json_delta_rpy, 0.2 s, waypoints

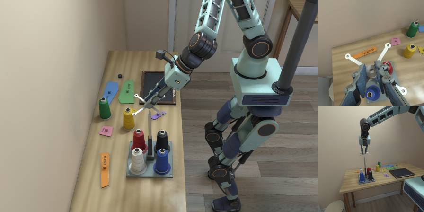R 484 357 336, 58 0 -81, 0 -100 -1, 20. Base. Camera 446 1174 1057, 1 -74 -67, -100 -1 1

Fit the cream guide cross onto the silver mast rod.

{"arm": {"position": {"x": -1.1, "y": 5.0, "z": -8.0}, "rotation": {"roll": 0.3, "pitch": -0.2, "yaw": 0.2}, "grip": 0.00}, "base": {"forward": 0.0, "left": -0.1, "turn_left": 0.0}}
